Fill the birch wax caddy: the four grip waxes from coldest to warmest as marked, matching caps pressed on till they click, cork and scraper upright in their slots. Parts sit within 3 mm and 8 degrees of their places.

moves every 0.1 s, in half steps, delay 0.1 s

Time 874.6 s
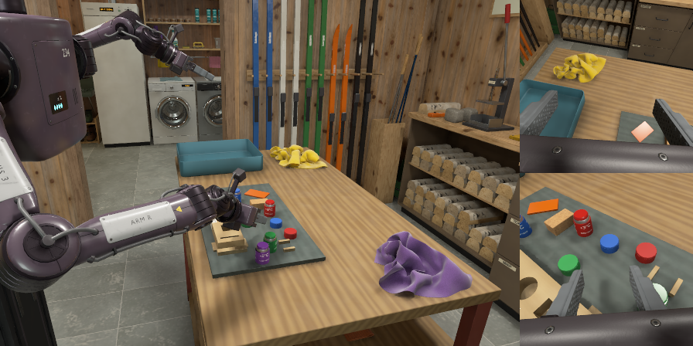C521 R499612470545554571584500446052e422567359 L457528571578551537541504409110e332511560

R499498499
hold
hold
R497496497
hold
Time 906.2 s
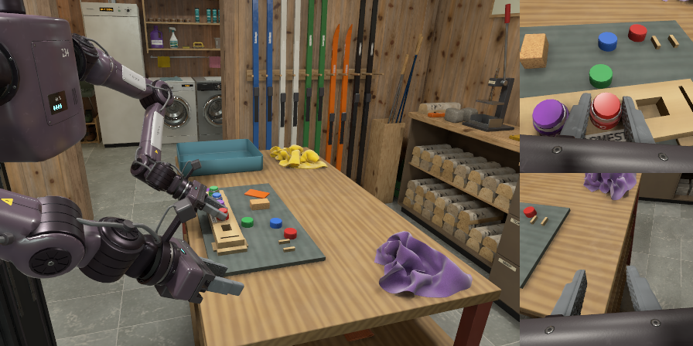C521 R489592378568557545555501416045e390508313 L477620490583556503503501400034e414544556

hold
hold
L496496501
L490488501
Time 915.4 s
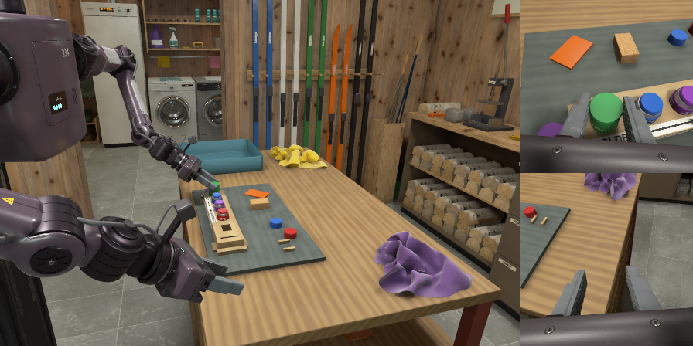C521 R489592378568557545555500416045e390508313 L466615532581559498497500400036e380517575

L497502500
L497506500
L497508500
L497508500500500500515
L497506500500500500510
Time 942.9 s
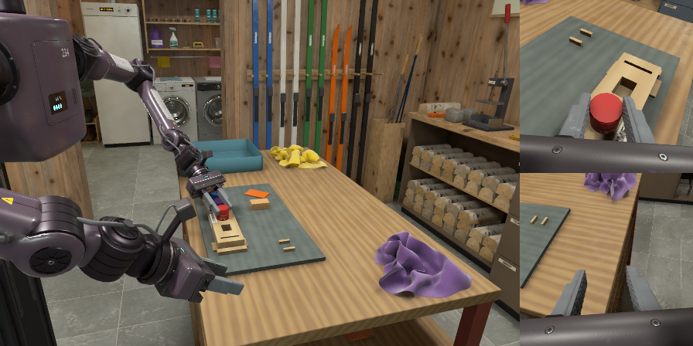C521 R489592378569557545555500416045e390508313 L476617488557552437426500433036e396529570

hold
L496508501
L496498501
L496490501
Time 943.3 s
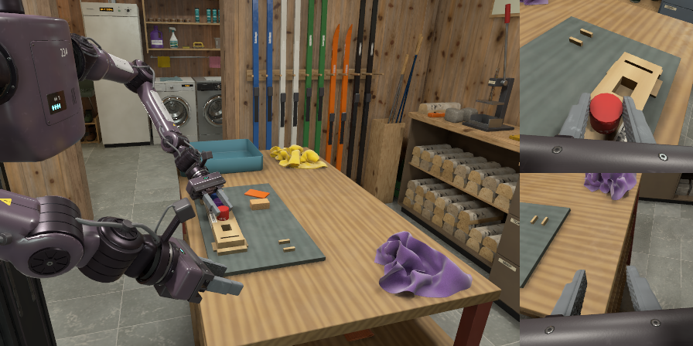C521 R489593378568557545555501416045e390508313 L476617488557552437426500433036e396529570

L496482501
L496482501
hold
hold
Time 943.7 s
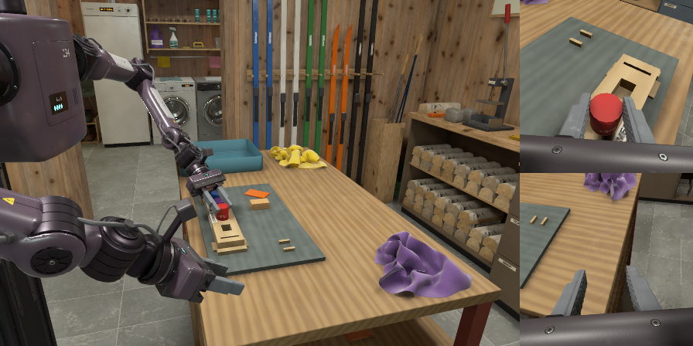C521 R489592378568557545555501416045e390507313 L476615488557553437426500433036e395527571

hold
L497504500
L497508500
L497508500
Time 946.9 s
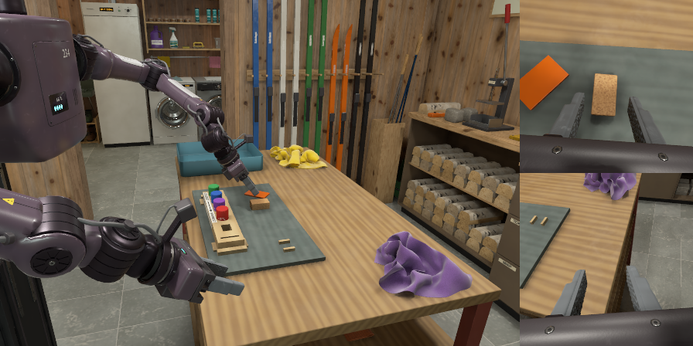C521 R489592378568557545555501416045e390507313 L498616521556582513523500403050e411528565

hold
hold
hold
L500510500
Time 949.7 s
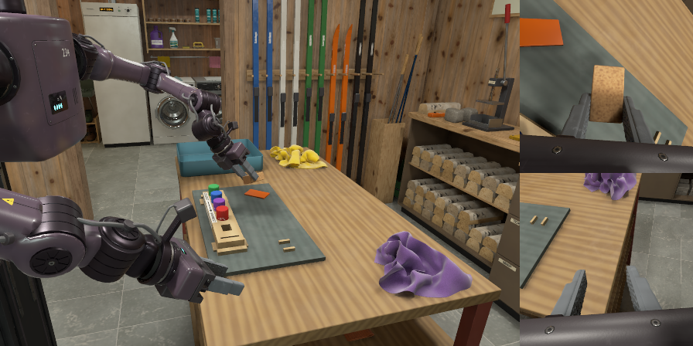C521 R489592378568557545555501416045e390507313 L495601510560579515569459441034e412529564

L483498467464446484500
L483498467461448484500e514526482
L483498467460450483500
L482500465460448483500
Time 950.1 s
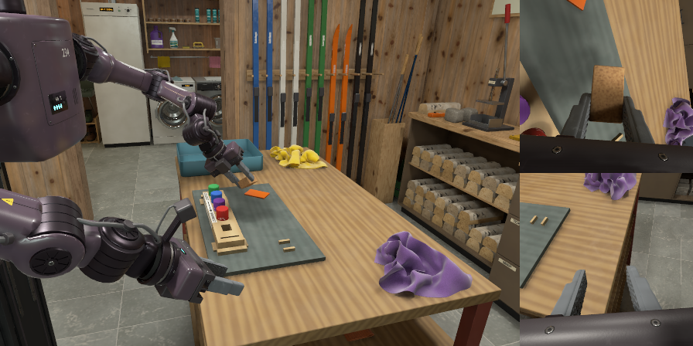C521 R489593378568557545555501416045e390507313 L492600501563576518577437493034e414537560

L482498465460448483500
L483498467460450483500
L483498467460450483500
L482498465460450483500
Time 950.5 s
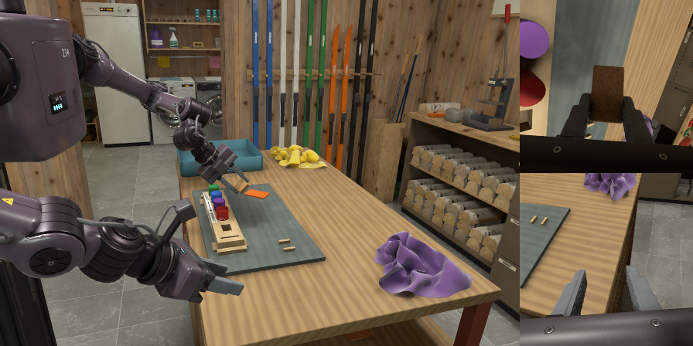C521 R489592378568557545555501416045e390507313 L489600495565573520565433537034e414545555

L480498467458452481500
L482498468458452481500
L483496467458452481500
L482496465457452480500
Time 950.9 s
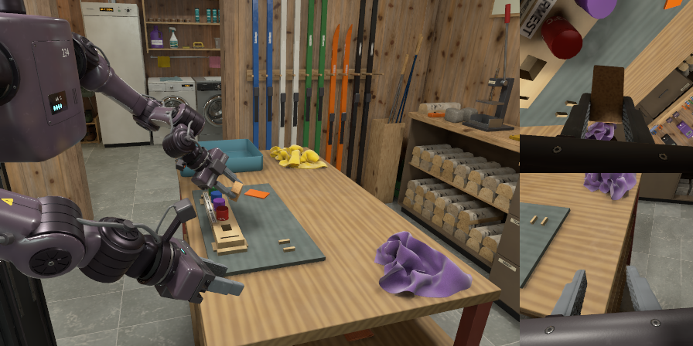C521 R489592378568557545555501416045e390507313 L485600487567571522534445576034e410558548

L483496467457454480500
L483498467457454480500
L482504468457456480500
L484528471463464483500
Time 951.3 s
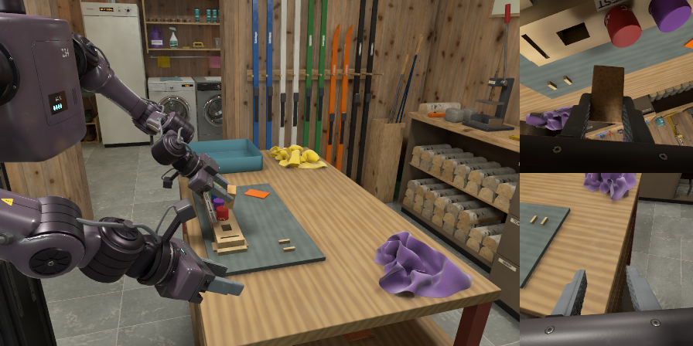C521 R489592377568557545555501416045e390507313 L481601478570568524490476597034e411559545

L490550480472472487500
L493548493483484494500
L496534498493494498500
L497518503
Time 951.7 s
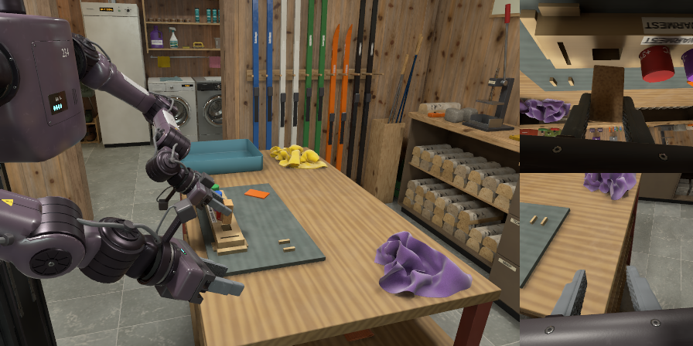C521 R489593377568557545555501416045e390508313 L480609475570566525475490596034e419554544

hold
hold
hold
L499502501500500503500
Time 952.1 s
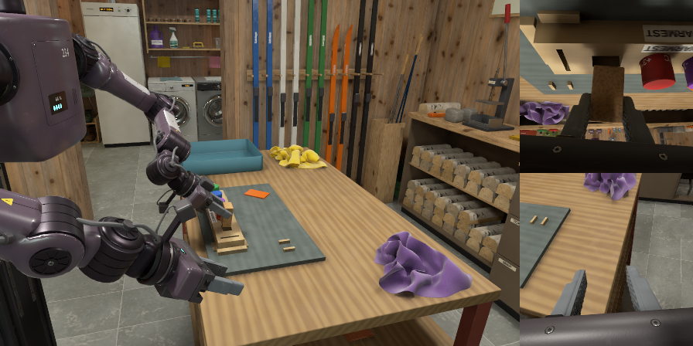C521 R489592378568557545555501416045e390507313 L480611475570567525475490596034e421553544

L499506501498500504500
L499510501498500504500
L500512500
L501508499
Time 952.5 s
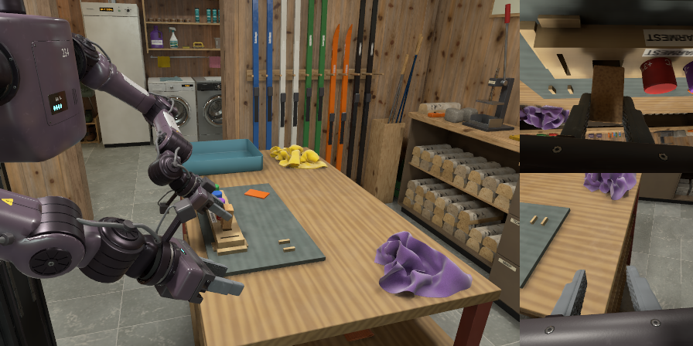C521 R489592378568557545555501416045e390507313 L480613475568569525475490596034e420554543

L503502497499502499500
L500502497497502494500
L496504498493500490500
L493504498491500487500
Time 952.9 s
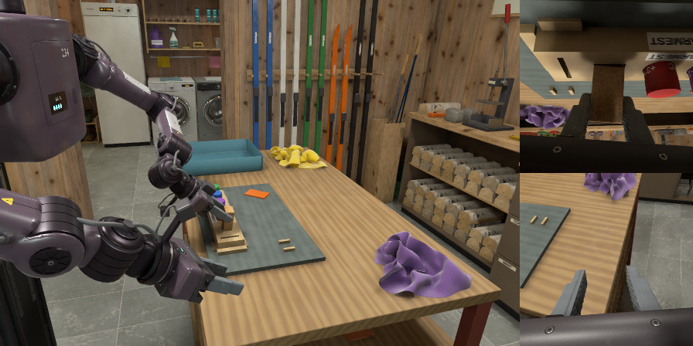C521 R489592378569557545555500416045e390507313 L480614474571567524475491597034e422552543

L493506501492500485500
L493504501494500487500
L493502501495500491500
L496502501
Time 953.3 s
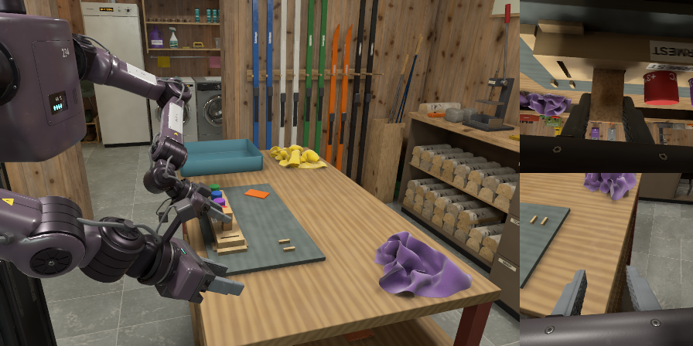C521 R489592378568557545555501416045e390508313 L479615475577560521475498597034e431541542

hold
hold
hold
L497506500
L496514501499500499500
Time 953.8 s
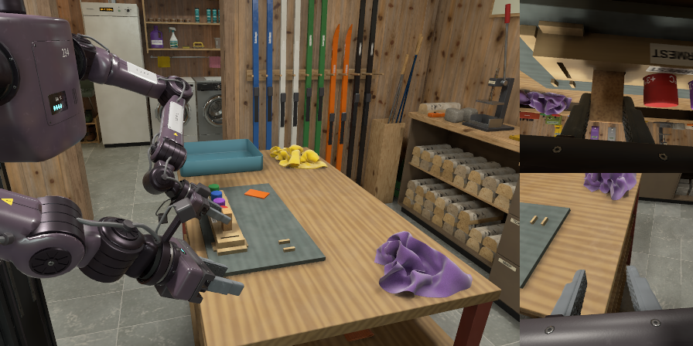C521 R489592378568557545555501416045e390507313 L479615475577560521475499597034e433539541

L496516501
L497516503500500500515
L497510503500500500510
hold
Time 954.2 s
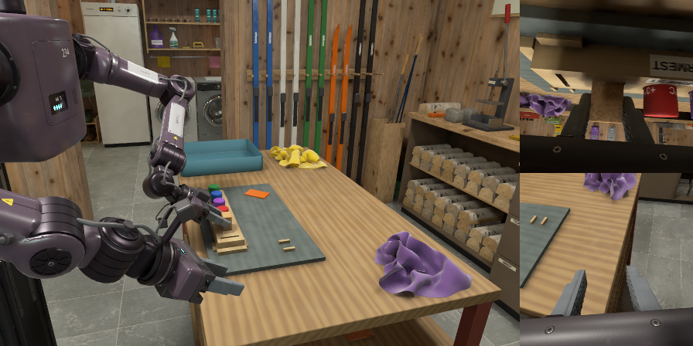C521 R489592377568557545555501416045e390507313 L479619475578559521475499597034e435538539

hold
hold
hold
L497498500
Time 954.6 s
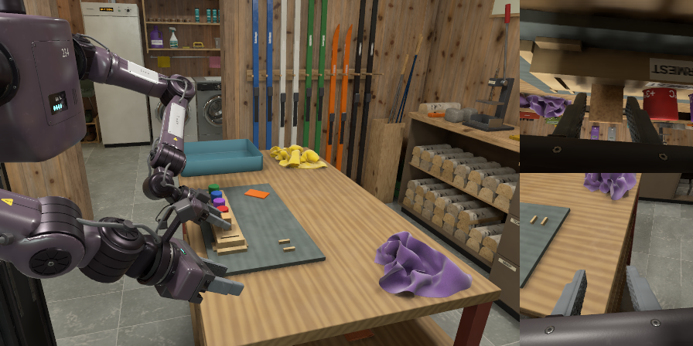C521 R489592378568557545555501416045e390507313 L479619475578559521475500597044e435538538

L494488500
L492474500
L486452499
L483432502499500501505e459524538
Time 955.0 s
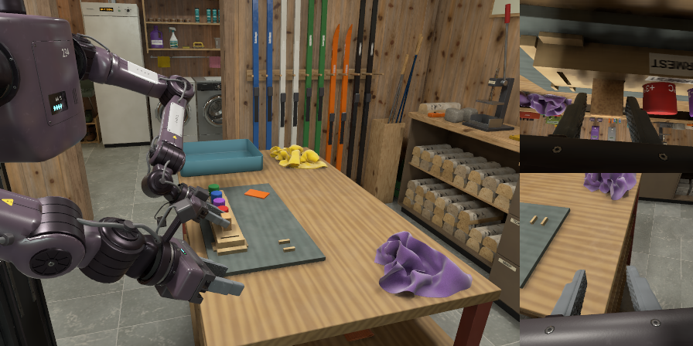C521 R489592377568557545555501416045e390507313 L478617475578560521475500597044e434539540

L489424524500506503500e451504556
L498430545501512501509e456468564
L505456550500514503500e481434553
L509484549500514503500e507400531
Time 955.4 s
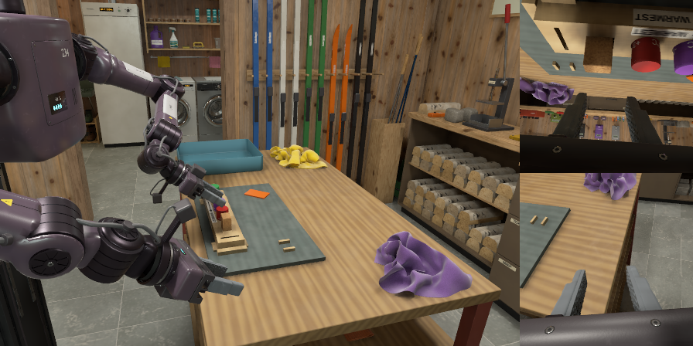C521 R489592377568557545555501416045e390507313 L476601479577561517479499598044e424538552

L513498547501512504500e519386518
L515500552501512504506e505388517
L514500560500514506500e479398522
L514500566500516506500e453430535
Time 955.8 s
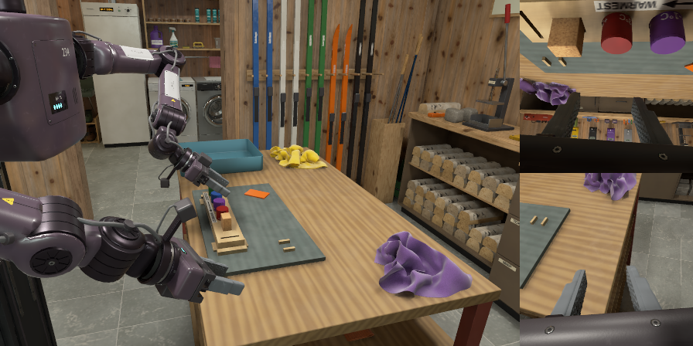C521 R489592378568557545555501416045e390507313 L479600490577563509490498599059e425514557

L515500573500518506504e425470549
L519500583500520506500e397502559
L523500590500524506500e377522558
L525500593501526504500e383532544
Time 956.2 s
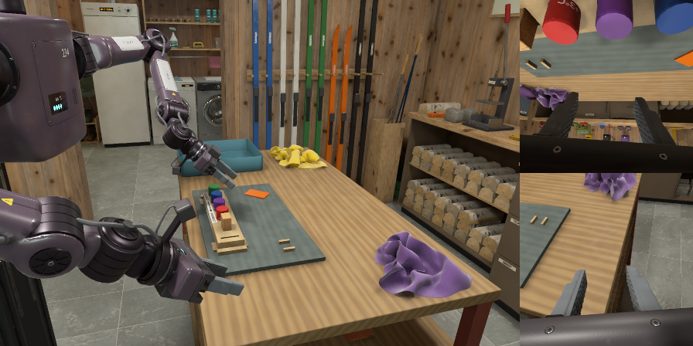C521 R489592378568557545555501416045e390507313 L484600506574567499504498600063e409505568

L525500593501526504500e404526525
L524500592498524504500e432518511
L524500592500524503506e457512506
L524500592500526503500
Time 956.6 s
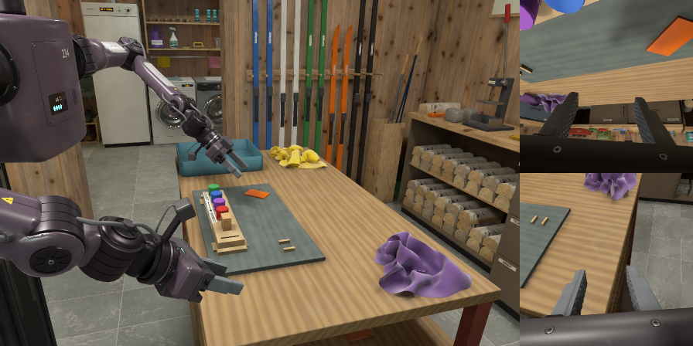C521 R489592378569557545555500416045e390508313 L490600529570569483525499597063e385512575

L523506587498524504500
L520530579500522503500
L514552560499518501497
L507566531
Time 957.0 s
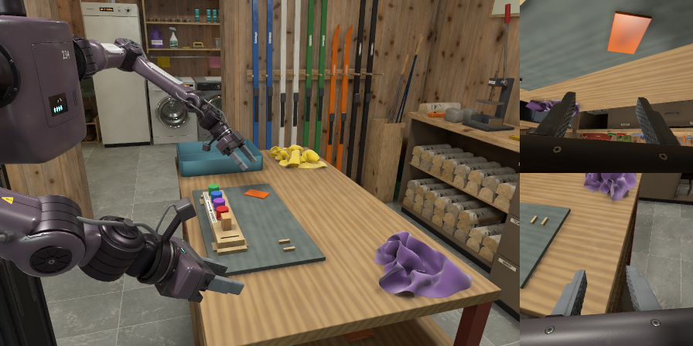C521 R489592378569557545555500416045e390508313 L495603546565571471541500591069e387512575

L501564510500502500500
L497548500501500499507e522530491
L496526498
L494510500
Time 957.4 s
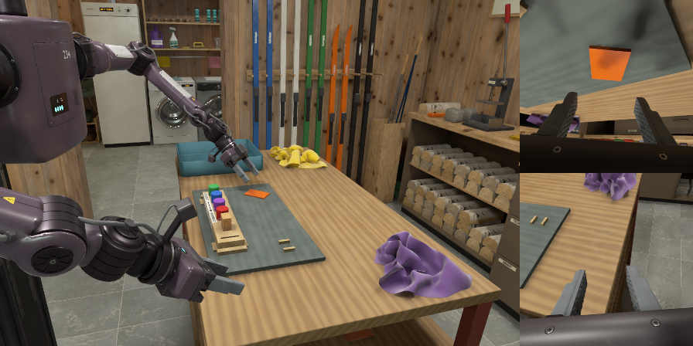C521 R489592378568557545555501416045e390507313 L497616550563571468545500589065e395515573

L500498497500500500500
L499498499
hold
hold
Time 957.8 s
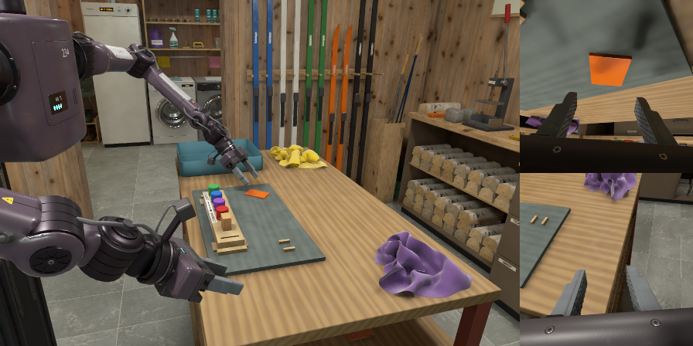C521 R489592378568557545555500416045e390508313 L496618551563571468545500589066e396516573

hold
L500508497
L504522496
L507536496
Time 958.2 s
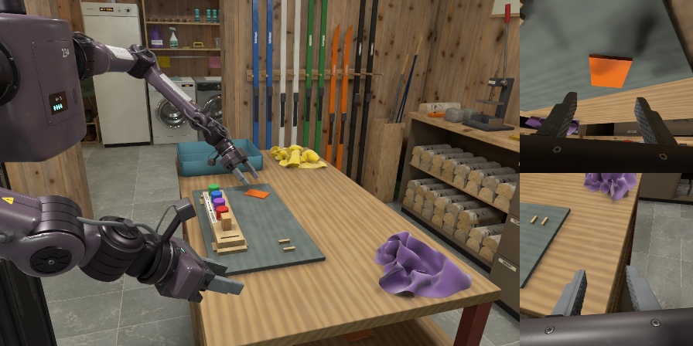C521 R489592378569557545555500416045e390507313 L497620550563571468545500589066e398517572

L509542495
L507536496
L504526496501498499460
L500512497501498499460
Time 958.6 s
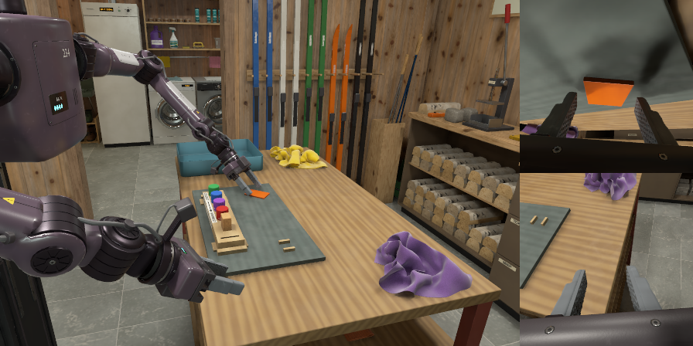C521 R489592378568557545555500416045e390507313 L499628549563571468545500589066e402521570

L499500499500500500460
hold
L497500500500500500460
L497500500500500500460
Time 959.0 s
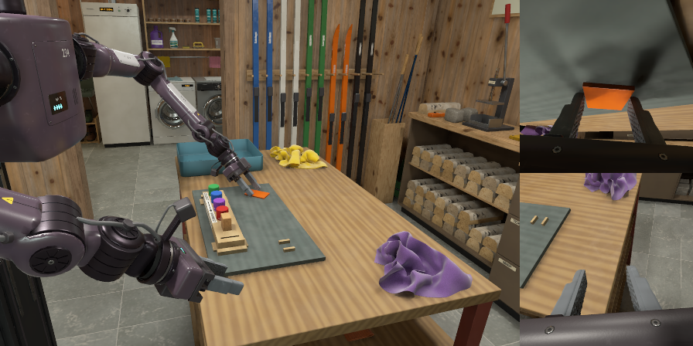C521 R489592378568557545555500416045e390507313 L499629549563571469544500590049e404522569

L497498500500500500490
L497486500500500500490
L497470500500500500490
L499444501
